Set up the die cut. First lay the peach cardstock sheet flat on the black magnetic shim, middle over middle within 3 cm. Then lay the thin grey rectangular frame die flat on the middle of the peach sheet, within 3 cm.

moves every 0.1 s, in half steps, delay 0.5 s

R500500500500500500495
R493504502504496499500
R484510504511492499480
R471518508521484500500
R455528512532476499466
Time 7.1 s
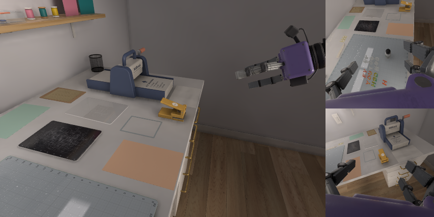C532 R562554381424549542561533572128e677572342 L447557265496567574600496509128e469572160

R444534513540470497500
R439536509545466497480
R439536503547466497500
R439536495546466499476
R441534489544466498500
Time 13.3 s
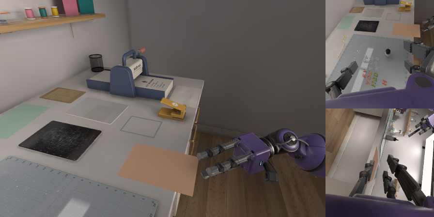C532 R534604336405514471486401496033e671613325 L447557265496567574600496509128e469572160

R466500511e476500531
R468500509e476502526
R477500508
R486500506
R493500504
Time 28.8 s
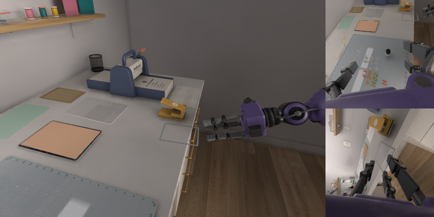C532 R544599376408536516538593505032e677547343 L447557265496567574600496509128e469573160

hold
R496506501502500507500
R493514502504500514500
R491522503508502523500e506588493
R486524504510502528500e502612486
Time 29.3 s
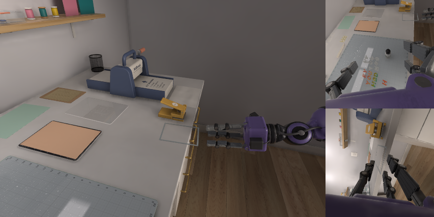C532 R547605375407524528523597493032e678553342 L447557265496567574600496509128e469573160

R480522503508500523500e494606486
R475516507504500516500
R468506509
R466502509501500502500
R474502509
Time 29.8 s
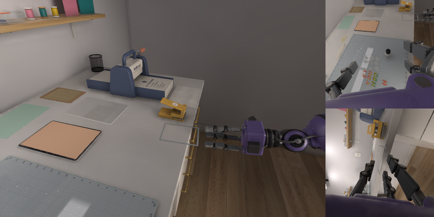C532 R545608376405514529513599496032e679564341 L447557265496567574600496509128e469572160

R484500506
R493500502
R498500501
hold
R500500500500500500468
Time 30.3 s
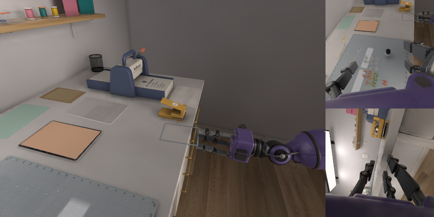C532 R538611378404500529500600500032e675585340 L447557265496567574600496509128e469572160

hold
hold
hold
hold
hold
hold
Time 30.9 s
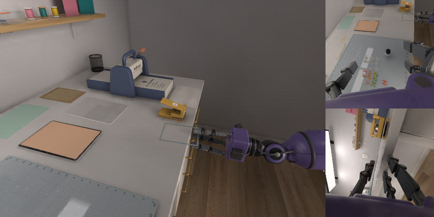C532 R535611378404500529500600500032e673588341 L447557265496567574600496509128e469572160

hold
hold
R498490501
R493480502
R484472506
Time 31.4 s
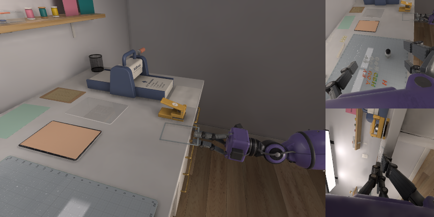C532 R535611378404500529500600500000e673588341 L447557265496567574600496509128e469572160

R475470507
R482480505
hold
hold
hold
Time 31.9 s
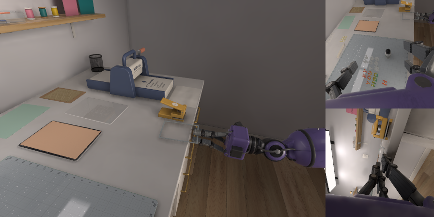C532 R534608379404500530500600500000e673587342 L447557265496567574600496509128e469572160

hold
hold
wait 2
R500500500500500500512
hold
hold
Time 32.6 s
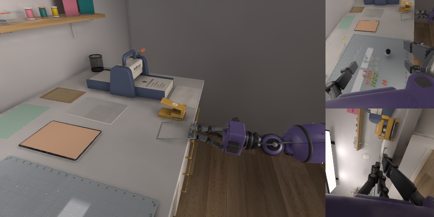C532 R531605380404500529500600500002e671586345 L447557265496567574600496509128e469572160

hold
hold
hold
R500500500500500500487
hold
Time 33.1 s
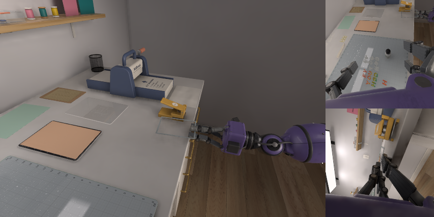C532 R531605380404500529500600500000e671586345 L447557265496567574600496509128e469572160

hold
hold
hold
hold
hold
hold
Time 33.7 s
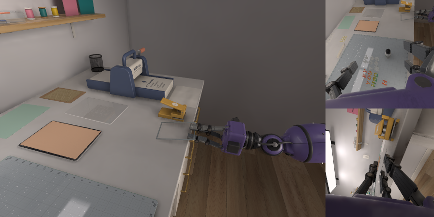C532 R531605380404500529500600500012e671586345 L447557265496567574600496509128e469572160

R482494499499500496500
R464488496497502491500
R449482495496502486500
R439480495495500482500e441440560
R431478494494500479500e433448557
R421474493492502477500e418452557
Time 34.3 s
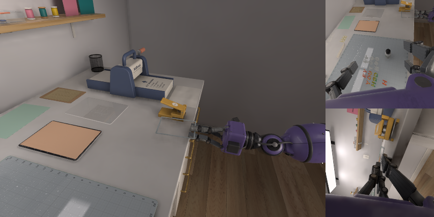C532 R531605380404500529500600500000e671586345 L447557265496567574600496509128e469572160

R411474490493502475500e406460556
R403480488494502479500e395476551
R396484486496502484500e387488544
R391490487497502489500e379494535
R389496488e376500524
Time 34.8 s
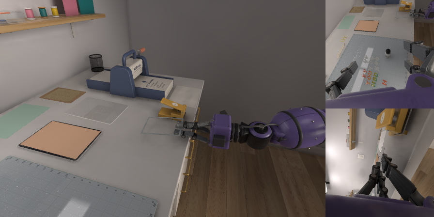C532 R518601378405511530511599497000e657572359 L447557265496567574600497509128e469572160

R389498488499502498500e383510514
R389498488499502498500e382510505
R389498488499502498500
R388498490501502498500
R388498490501502498500
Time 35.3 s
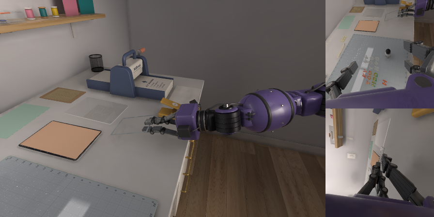C532 R489595375410530531529595492000e626567372 L447557265495567574600497509128e469572160

R389500488499502498500
R397502488499504498500
R409504492e410494465
R434510497
R458516502
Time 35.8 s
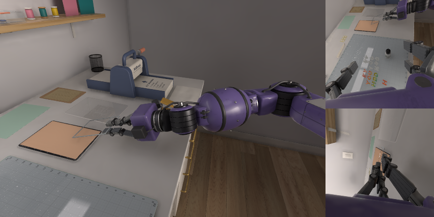C532 R457595372411533532532594491000e593568373 L447557265496567574600497509128e469572160

R478518504498500499500
R490512505498500499514
hold
hold
hold
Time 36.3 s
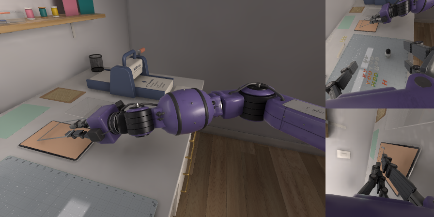C532 R431596369413536534535593491000e567567364 L447557265496567574600496509128e469572160

hold
hold
hold
hold
R502506499497502491500
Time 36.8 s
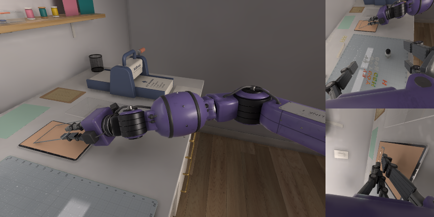C532 R427598370413536533535593490005e564568362 L447557265496567574600496509128e469572160

R507512498495502480500
R512512495495500476500
R520514495493500475500
R529508492494500484500
R534502489498500493500
R538490490499500496500
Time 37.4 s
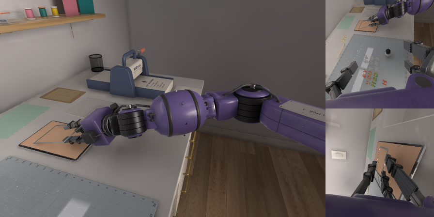C532 R428599370415541533539591488020e564566362 L447557265496567574600496509128e469572160

R541478487499500496507
R553464484497500495500
R566454480496500493522e548452520
R578448477497500491500e559442519
R588448472498498491520e568446518
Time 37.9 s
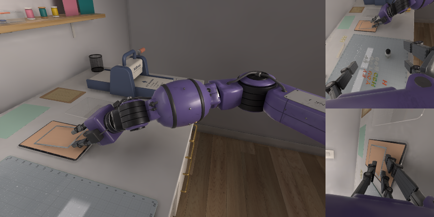C532 R435601367422554532552584485020e565558364 L447557265496567574600496509128e469572160

R592444471498498493500e571450515
R590452472496500493514e566452509
R571458477498500493500
R551470484498500493500
R525488493
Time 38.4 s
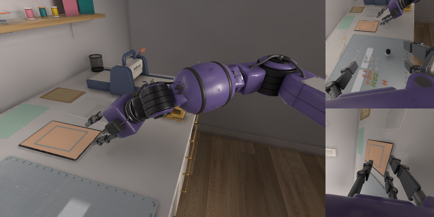C532 R451592363425559531557581483042e577548369 L447557265496567574600496509128e469573160

hold
R500500500500500500500
R500498500
hold
hold
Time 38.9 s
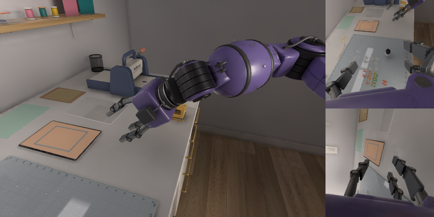C532 R473579356429564529561577482064e594536372 L448557265496567574600496509128e469572160

hold
hold
hold
hold
hold
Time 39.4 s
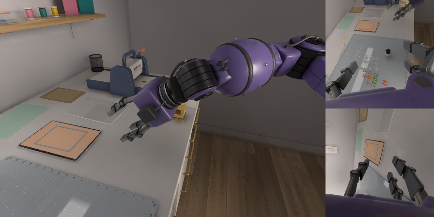C532 R473579356429564529562577482064e594535372 L447557265496567574600496509128e469572160

hold
hold
hold
hold
hold
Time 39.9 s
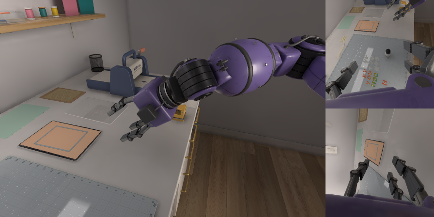C532 R473579356429564529562577482064e594535372 L447557265496567574600496509128e469572160

done
